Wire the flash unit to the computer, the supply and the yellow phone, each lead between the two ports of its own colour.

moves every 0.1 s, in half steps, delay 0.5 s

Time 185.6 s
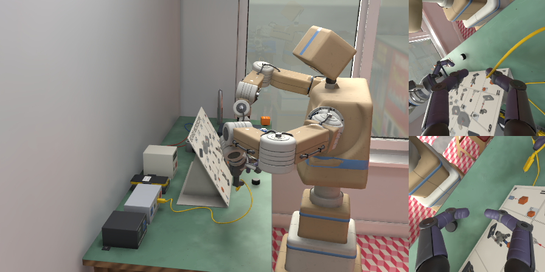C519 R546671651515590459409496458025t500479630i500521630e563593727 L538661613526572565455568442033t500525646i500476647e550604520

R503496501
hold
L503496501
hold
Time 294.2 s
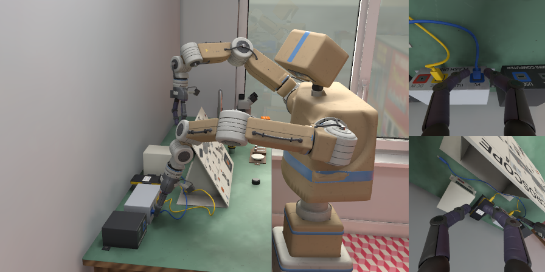C519 R476636685496599488546491412023t500480646i500519647e537566699 L464684592466594507486502401025t500521646i500479647e524598552

L541414499530498498500t500502500i500498500
L553408501538498497500
L557414501541498495500t500502500i500497500e529482398
L560422502544498496500i500498500e535492400
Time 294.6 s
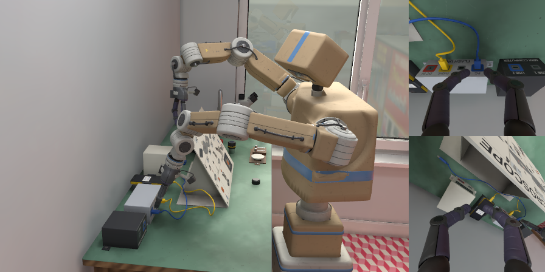C519 R476636685496599488546491412023t500480646i500519647e537566699 L465675592466594509487505401025t500521646i500479647e525592549

L556432504542498497500t500502500i500498500
L547444503535498495500
L534458503525498498500
L525472502519498498500
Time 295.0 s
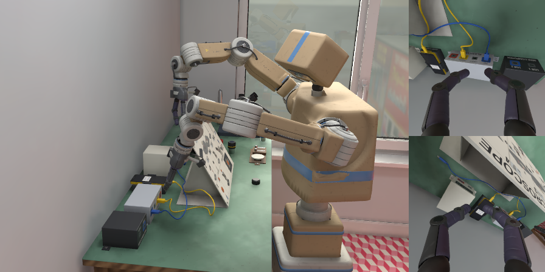C519 R476636685496599488546491412023t500480646i500519647e537566699 L473657593466590529489527404028t500523646i500478647e528585532

L516484502510500498500
hold
L503496501502500499500
hold
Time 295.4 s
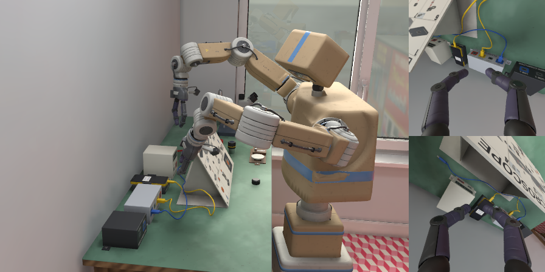C519 R476636684496599489546491412023t500480646i500519647e537566699 L483645594467580550491550414032t500525646i500476647e536584513

hold
B500498504
B498492517
B497484533
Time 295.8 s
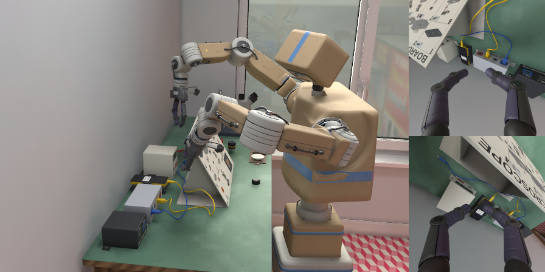C519 R476636684496599489546492412023t500480646i500519647e537566699 L486641594468576556492557418033t500525646i500476647e538585508

B496479543
B497480540
B498487527
hold
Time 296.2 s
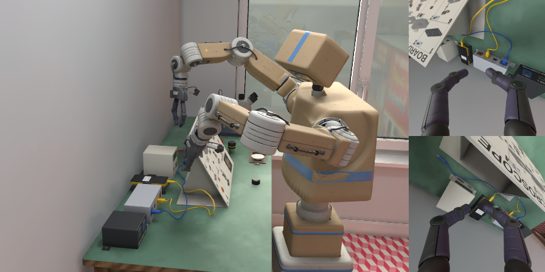C519 R475636684496599489547492412023t500480646i500519647e537566699 L486641594467576556493557418033t500525646i500476647e539586508

hold
hold
hold
hold
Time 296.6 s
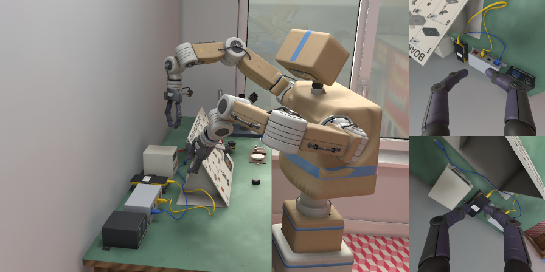C519 R470636677498599488556491418023t500480646i500519647e529566699 L491641589461576552502557418033t500525646i500476647e552586509

hold
hold
hold
R505502507500498500500
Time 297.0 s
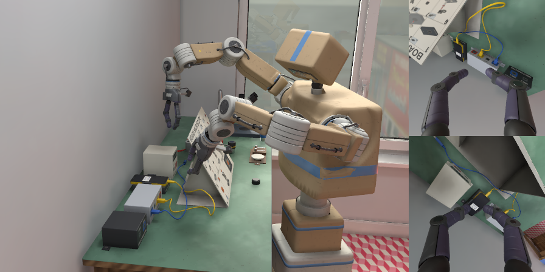C519 R470636676498599488557492418023t500480646i500519647e528566699 L491641588461576552503557418033t500525646i500476647e554586509

R508508514500494500500
R510516524499488498500
R513524534501484497500e490518517
R514534546501478497500
R515542554501474497500t500501500i500498500
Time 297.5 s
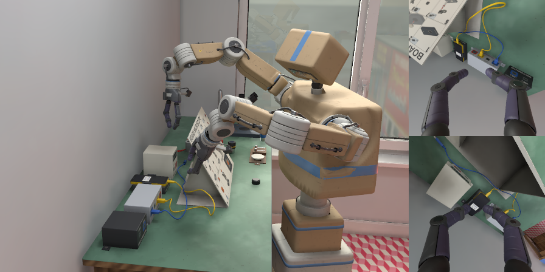C519 R470636677498599488557492418023t500480646i500519647e528566699 L491641588461576552503557418033t500525646i500476647e554586509

R517548564503470497500i500499500e489528535
R520552570503466497500i500499500e487534534
R520556574503464497500e489536535
R522558575505464496500t500501500i500498500e492536532
